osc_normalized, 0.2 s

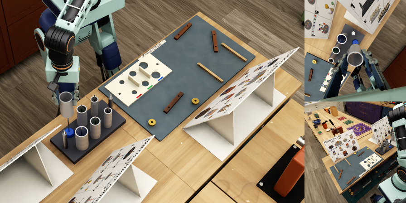R 458 -348 229, 0 1 -100, -60 -80 -1, 43. Base. Camera 1296 -801 1539, -41 42 -81, 62 78 9

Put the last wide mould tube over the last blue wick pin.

[0.000, -0.003, 0.001, 0.000, 0.000, 0.000, 0.45, 0.000, 0.000, 0.000]
